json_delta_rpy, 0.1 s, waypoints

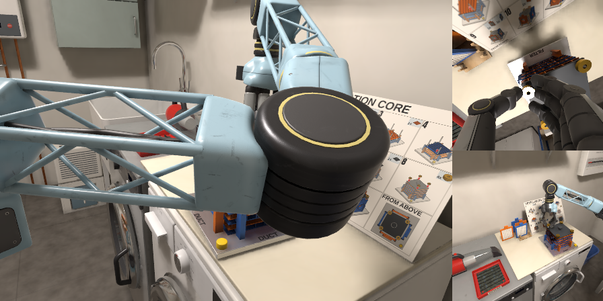R 663 -136 189, -7 0 -100, -78 -63 5, 21, tips 0 -21 175, 30 14 176, 0 23 178, -30 14 176. Base. Camera 92 -519 402, 71 60 -36, 65 -76 3

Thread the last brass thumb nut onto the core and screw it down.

{"arm": {"position": {"x": 0.3, "y": -0.3, "z": 20.0}, "grip": 0.04, "thumb": {"thumb_x": 0.0, "thumb_y": 7.6, "thumb_z": -2.4}, "index": {"index_x": 0.0, "index_y": -0.1, "index_z": 0.1}, "middle": {"middle_x": 0.0, "middle_y": -13.4, "middle_z": -4.6}, "ring": {"ring_x": 0.0, "ring_y": -0.1, "ring_z": 0.0}}, "base": {"forward": -0.1, "left": -0.1, "turn_left": 0.0}}
